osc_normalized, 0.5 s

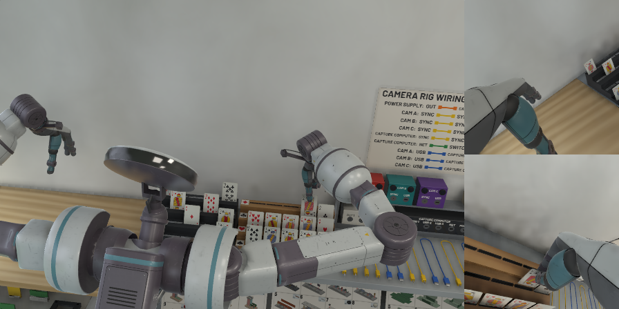R 717 -411 164, -18 -7 -98, 97 -16 -16, 0, tips 21 47 154, 25 63 155, 9 54 86. L 490 450 305, 0 0 -100, -100 0 0, 119, tips 21 14 152, 30 -130 154, 6 -130 154. Camera -953 -417 1117, 89 16 -44, 20 -98 4

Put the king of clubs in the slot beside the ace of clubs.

[0.000, -0.003, -0.031, 0.017, 0.026, -0.014, 1.00, 0.000, 0.000, 0.000, 0.000, 0.000, 0.000, 0.000, 0.000, 0.000, 0.000, 0.000, 0.000, 0.000, 0.000, 0.000, -1.00, 0.000, 0.000, 0.000, 0.000, 0.000, 0.000, 0.000, 0.000, 0.000]
